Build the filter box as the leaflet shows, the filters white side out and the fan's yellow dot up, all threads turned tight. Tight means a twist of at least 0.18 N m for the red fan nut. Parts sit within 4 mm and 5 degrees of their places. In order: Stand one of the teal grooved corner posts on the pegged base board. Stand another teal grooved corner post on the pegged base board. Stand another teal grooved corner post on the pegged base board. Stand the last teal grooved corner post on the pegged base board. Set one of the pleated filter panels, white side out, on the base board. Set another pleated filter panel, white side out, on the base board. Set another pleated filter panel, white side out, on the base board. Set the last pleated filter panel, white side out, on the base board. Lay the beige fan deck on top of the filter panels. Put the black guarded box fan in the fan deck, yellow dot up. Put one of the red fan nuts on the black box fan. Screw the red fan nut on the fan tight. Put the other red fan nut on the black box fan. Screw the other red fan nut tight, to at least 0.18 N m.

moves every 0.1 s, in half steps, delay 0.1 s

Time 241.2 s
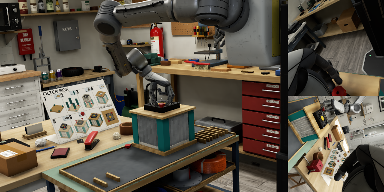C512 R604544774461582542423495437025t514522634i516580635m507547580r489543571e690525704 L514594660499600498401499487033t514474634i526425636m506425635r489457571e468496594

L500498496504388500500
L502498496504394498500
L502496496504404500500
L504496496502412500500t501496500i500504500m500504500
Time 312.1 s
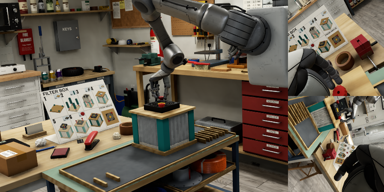C512 R629566796461582542422496437025t514522634i516580635m507547580r489543571e714548725 L516594698501600501586499448032t515473634i526425635m506425635r489456570e509481630

L502498498500386502500
L500500498498388500500
L498500496498388500500
L500500496500388500500
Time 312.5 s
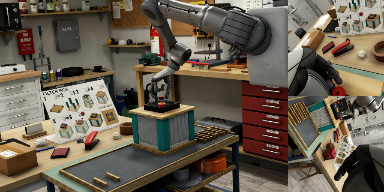C512 R629566796461582542422496437025t514522634i516580635m507547580r489543571e714548725 L516594698500600501597499525032t515473634i526425635m506425635r489456571e516490640

L500500496500388500500
L500500498500390500500
L500498498500390500500
L500500498500390498500
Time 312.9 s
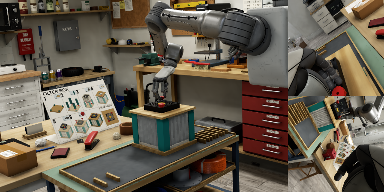C512 R629566796461582542422496437025t514522634i516580635m507547580r489543571e714548725 L516594698499600501549500587032t515473634i526425635m506425635r489456571e518503646

L498500496500390498500
L498500496500388498500
L498500496500390500500e485556489
Re494502503 L498500496502390500500
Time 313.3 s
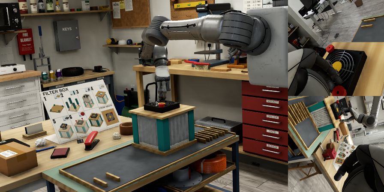C512 R629566796461582542422496437025t514522634i516580635m507547580r489543571e714549725 L516594698500600500472500596032t515473634i526425635m506425635r489456571e516515645

L498498496502390498500
L497496494502388498500
L497504492500388498500
L497500494502388498500
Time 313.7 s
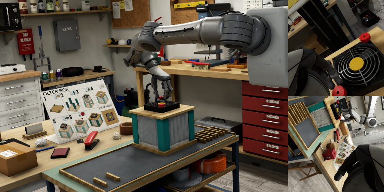C512 R629566796461582542422495437025t514522634i516580635m507547580r489543571e715548725 L516594698499600499412500548032t515473634i526425635m506425635r489456571e505518634

L498498496502388498500t500499500i500502500m500501500
L501498494502388498500t501496500i500505500m500504500
L503496494504396498500i500505500
L501496494504432498500t501496500i500505500m500504500
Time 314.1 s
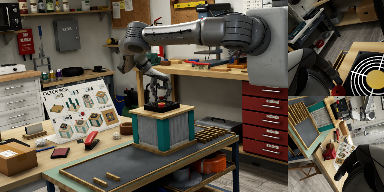C512 R629566796461582542422495437025t514522634i516580635m507547580r489543571e714548725 L516594697500600499404499473025t515470634i526429636m506428635r489456571e491516614

L500496496t501497500i500505500m500504500
L500498500502496500500t500497500i500506500m501500500
Lt500501500i500502500m501500500
Lt500492498i499504498m500504498r500500499
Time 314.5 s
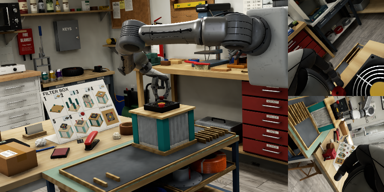C512 R629567796461582542422495437025t514522634i516580635m507547580r489543571e714548725 L516594698500600500408500461022t515469634i526432636m507429635r489456571e490515611

Lt501486496i498507497m499507497r500500497
L500500496502508500500t501490497i499505498m499505498r500500497
L500500496500542500500t501489497i499507498r500500497
L500500498500580502500t501487496i499508497m500506498r500500497
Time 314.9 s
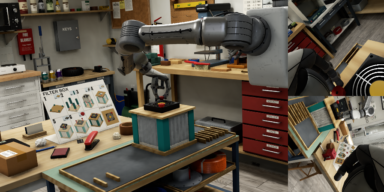C512 R629566795461582542422496437025t514522634i516580635m507547580r489543571e714548725 L516594697500600501404500472019t516467633i526432635m506431635r489456568e491516613

L500498498500602502500t501487496i499509497r500500497
L500498498500608502500t501485495i498510497m500507497r500500497
L500498496498610502500t501483495i498511497m500508497r500499497
L502498496498610502500t501482495m500509497r500499497
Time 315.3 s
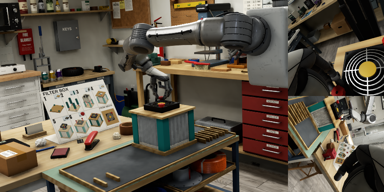C512 R629567796461582542422496437025t514522634i516580635m507547580r489543571e714548725 L515594698500600501410500544019t516467633i526432635m506431634r489456564e503519631

L502498496498608502500t501482494
L502498496500608502500t501481494r500499498
L500498496500610504500t501481494m500508497
L500498496500608504500t501481494r500499499e545458538
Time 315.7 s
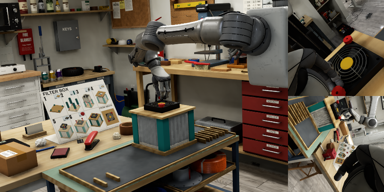C512 R629566796461582542422496437025t514522634i516580635m507547580r489543571e714548725 L516594698501600502466499594018t516467634i526433635m507432635r489455561e514516643

L500498496498608504500t501481494r500499499
L501498494498608504500t501481494
L499498494500608502500t501481494
L499498494500608502500t501481494
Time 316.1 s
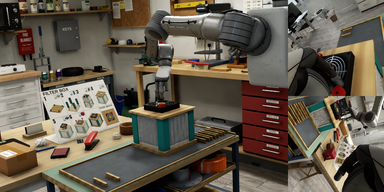C512 R629567796461582542422495437025t514522634i516580635m507547580r489543571e714548725 L516594698500600501541499591018t516467634i526433635m507432634r489454560e518504646

L498498496500608502500t501481494
L500498496500606502500t501481494
L500498496500606500500t501481494
L498498496500606500500t501481494e485446470
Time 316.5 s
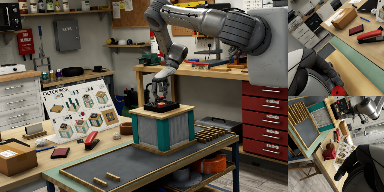C512 R629566796461582542422495437025t514522634i516580635m507547580r489543571e714548725 L516594698500600501593500536018t516467634i526433635m507432634r489454560e516492642

L498498496500606500500t500481494
L498498496500606502500t500481494m500507498
L500498496502606500500t500481494
L498498496502606500500t500481494
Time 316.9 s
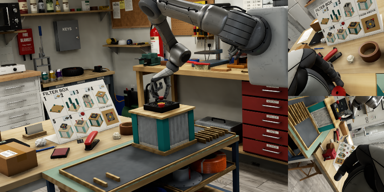C512 R629566796461582542423495437025t514522634i516580635m507547580r489543571e714548725 L516594698500600500592500462019t516467634i526433635m507432635r489454560e511482633

L498500496502606500500t500481494e459480440
L498498496502600500500t500485496i498508498m500506498
L498498496500564500500t500495499i499503499m500502499
L496498496500524498500t500501500i500500499m500499500
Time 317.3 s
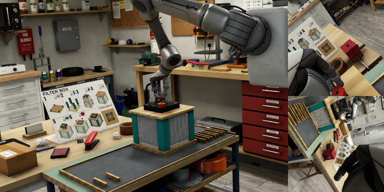C512 R629566795461582542422495437025t514522634i516580635m507547580r489543571e714548725 L516594697499600500550501413019t516467634i526432636m507431635r489454560e504478622

Li500500499
L498498498502498498500t500501500i500499500m500499500
Lm500499500
Lt500503500i500497500m500497500
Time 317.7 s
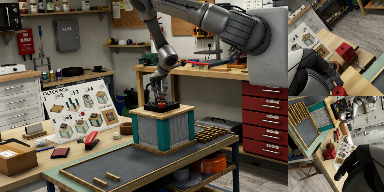C512 R629566796461582542422495437025t514522634i516580635m507547580r489543571e714548725 L516594698500600501549501413023t515470634i526431635m507430635r489454560e504479622

Lt499505500i500493500m500496500r500501503
Lt499505500m500496500r500502506
Lt500502500i500497500r500503507
L502500496500492500500r500501506
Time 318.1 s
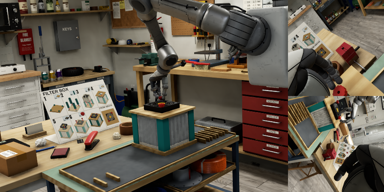C512 R629566796461582542422495437025t514522634i516580635m507547580r489543571e714548725 L516594698500600501549501413033t515474634i526424635m507425635r489456566e504479621

L500500496500458500500r500500505
L500498496500418500500e528516549
L502498498500396500500r500500502
L504498498500392500500
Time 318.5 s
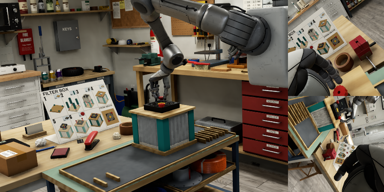C512 R629566796461582542422496437025t514522634i516580635m507547580r489543571e714548725 L516594697501600501583500445033t515474634i526424635m507425635r489456571e508481629

L502500498498392500500
L500500496498392500500e541544560
L500500496500392500500
L500498496500392500500
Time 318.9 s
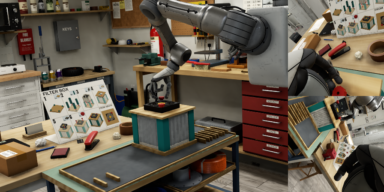C512 R629566796461582542422496437025t514522634i516580635m507547580r489543571e714548725 L516594698500600501598500518033t515474634i526424635m507425635r489456571e515489640

L500498498498390500500
L500500498498392498500
L500500498500394498500
L498500496500394500500
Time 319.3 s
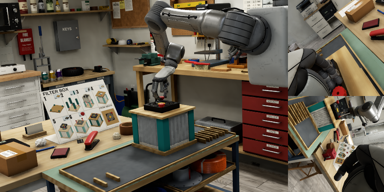C512 R629566796461582542422496437025t514522634i516580635m507547580r489543571e714548725 L516594698500600501557499582033t515474634i526424635m507425635r489456571e518501645

L498498496500392500500
L500500496502392498500
L498500496502394498500
L498500496500394498500
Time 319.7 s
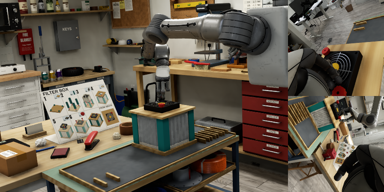C512 R629566796461582542422495437025t514522634i516580635m507547580r489543571e714548725 L516594698500600501484499599033t515474634i526424635m507425635r489456571e516514645

L498500496500394498500
L499500494502394500500e455526460
L497500494502392500500
L499498494502392498500t500499500i500502500m500502500
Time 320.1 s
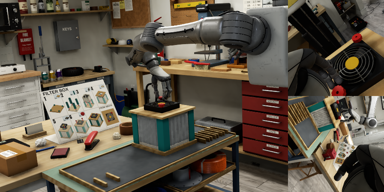C512 R629566796461582542422495437025t514522634i516580635m507547580r489543571e714548725 L516594698499600500420499560033t515474634i526424635m507425635r489456571e507519636

L499498494502392498500t501496500i500505500m500505500
L499498494502400498500
L500498496502434498500t501496500i499505500m500505500
Lt500497500i500505500m500500499
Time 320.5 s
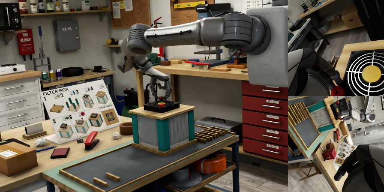C512 R629566795461582542422495437025t514522634i516580635m507547580r489543571e714548725 L515594697500600499400500499025t515470634i526430635m507429636r489456571e495519620

L502498498t500497500i500505500m500500499
Lt500497500i500501500m500499500
L498498496502508500500t500495499i499503499m500504500
L498500496502546500500t501489497i498506498m500507498r500500497
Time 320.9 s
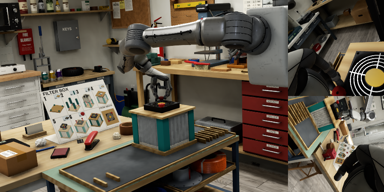C512 R629567796461582542422495437025t514522634i516580635m507547580r489543571e714548725 L516594698500600500400500499022t516468634i526431636m507429635r489456571e495519620

L500500498502588500500t501485495i498510497m499509497
L502500500500612502500t501483494i498511496m499509496r500500497
L502498500500618502500t501480493i498512496m500510496r500500497
L502498498500618504500t502478492i498513495m500511496r500500497
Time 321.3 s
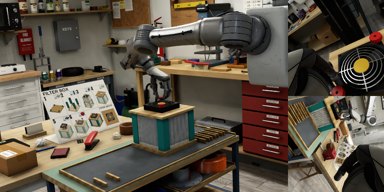C512 R629567796461582542422495437025t514522634i516580635m507547580r489543571e714548725 L515594698501600502423499564019t516466633i525432635m506431634r489456567e507520636

L500496496500618504500t502475491i498515495m500512496r500500497
L500496496500618504500t502474490m499512495r500499497e554464551
L500498498500618504500t502474490r500499497
L502498498500618504500t502474490r500499497
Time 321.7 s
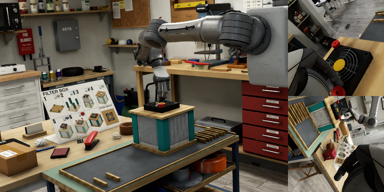C512 R629566796461582542422496437025t514522634i516580635m507547580r489543571e714548725 L516594698501600502495498600018t516466633i525433635m506432634r489455563e516512645

L500496496500614502500t502474490
L500496496500600502500t502474490r500499498e512442503
L500496496500584502500t501474490
L500496496500574502500t501474490r500499499
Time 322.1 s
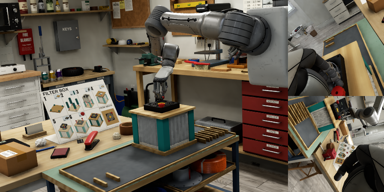C512 R629566796461582542422495437025t514522634i516580635m507547580r489543571e714548725 L516594698501600501562498578018t516466634i525433635m506432634r489454560e518500645

L500498496500572500500t501474490
L500498496500572500500t501474490
L500496496502572500500t501477491i498513495m501509496
L501496494502570502500t500479492i498512496m501509497
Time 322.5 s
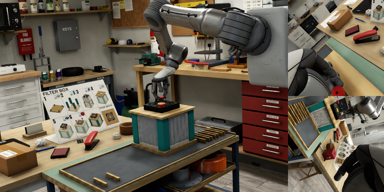C512 R629566796461582542422495437025t514522634i516580635m507547580r489543571e714548725 L516594698501600501593499537018t516467633i525433635m506432634r489454560e516492641

L500498496502570502500t500477491i498513495
L500498496500572500500t500478492i498512496m500508497
L500496496500568500500t500476492m500509496
L500498496500542500500t501473490i498514495m500511495
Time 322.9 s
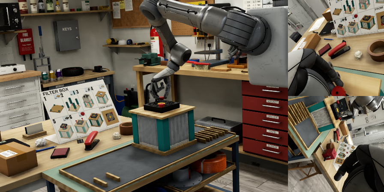C512 R629566796461582542422495437025t514522634i516580635m507547580r489543571e714548725 L516594698501600501599499488019t516467633i525433635m507432635r489454560e512486636

L498498496502516500500t501474490
Lt500474490
Lt500474490
Lt500480493i499511496m500508497
